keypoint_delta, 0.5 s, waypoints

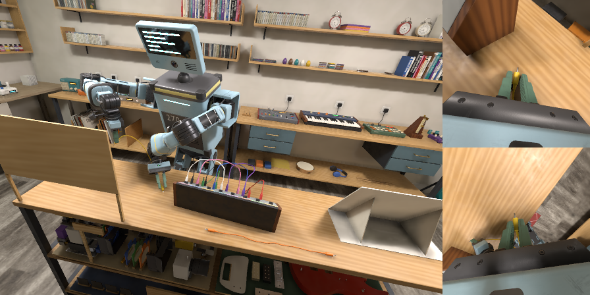R -509 508 955, -5 100 5, -58 -7 81, 11. L -249 698 837, 30 71 -64, -91 0 -42, 18. Base. Camera 719, 4 47 88, 100 -8 0

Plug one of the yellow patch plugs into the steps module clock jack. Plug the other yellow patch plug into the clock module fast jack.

R500500500493499509506501491 L500504500516501508483501492 B500500500
